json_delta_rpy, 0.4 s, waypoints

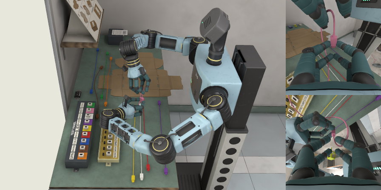R 370 -3 253, -29 28 -92, -68 -73 -1, 9, tips 18 -14 129, 19 11 129, -19 12 128, -19 -11 128. L 377 8 175, -67 -71 -21, -73 68 1, 10, tips 19 13 131, 19 -13 131, -19 -6 128, -19 7 129. Base. Camera 427 1132 1173, -4 -77 -64, -100 3 4

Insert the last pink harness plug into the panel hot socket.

{"right": {"position": {"x": -12.9, "y": 10.8, "z": -37.5}, "rotation": {"roll": 0.1, "pitch": -0.2, "yaw": 0.0}, "grip": 0.09, "thumb": {"thumb_x": 0.0, "thumb_y": 0.9, "thumb_z": 1.3}, "index": {"index_x": 0.0, "index_y": 1.8, "index_z": 2.4}, "middle": {"middle_x": 0.0, "middle_y": 1.9, "middle_z": 2.5}, "ring": {"ring_x": 0.0, "ring_y": -1.8, "ring_z": 2.4}}, "left": {"grip": 0.00, "thumb": {"thumb_x": 0.0, "thumb_y": -6.8, "thumb_z": -2.3}, "index": {"index_x": 0.0, "index_y": 11.9, "index_z": -5.0}, "middle": {"middle_x": 0.0, "middle_y": 3.9, "middle_z": -1.9}, "ring": {"ring_x": 0.0, "ring_y": -3.1, "ring_z": -1.6}}, "base": {"forward": -0.2, "left": 0.1, "turn_left": 0.0}}
